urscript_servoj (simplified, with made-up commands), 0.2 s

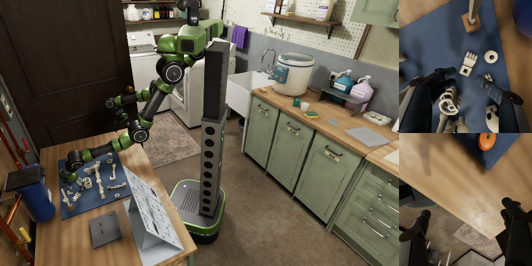R joints -25 41 38 18 -116 28, 559 40 110, 0 0 -100, 100 0 0, 126, tips 0 -75 146, 12 74 147, -12 74 147. L joints 42 26 56 20 -48 148, 544 596 61, -3 -1 -100, 95 31 -3, 34, tips 0 26 145, 12 -25 147, -12 -25 147. Torso joints 729. Base. Camera -373 1269 1069, 23 -80 -55, -96 -28 2
right: servoj([-0.4425, 0.7190, 0.6689, 0.3093, -2.0171, 0.4857])
right: rq_move(0)
right: set_thumb([0.000, -0.075, 0.146])
right: set_index([0.012, 0.074, 0.147])
right: set_middle([-0.012, 0.074, 0.147])
left: servoj([0.7246, 0.4592, 0.9759, 0.3414, -0.8317, 2.5843])
left: rq_move(185)
left: set_thumb([0.000, 0.026, 0.145])
left: set_index([0.012, -0.025, 0.147])
left: set_middle([-0.012, -0.025, 0.147])
set_torso([0.729])
set_base([0.000, 0.000, 0.0000])

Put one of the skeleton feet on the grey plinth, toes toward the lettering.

left: servoj([0.7157, 0.4753, 0.8934, 0.3577, -0.7660, 2.5631])
left: rq_move(184)
left: set_thumb([0.000, 0.027, 0.145])
set_base([0.000, 0.000, 0.0002])
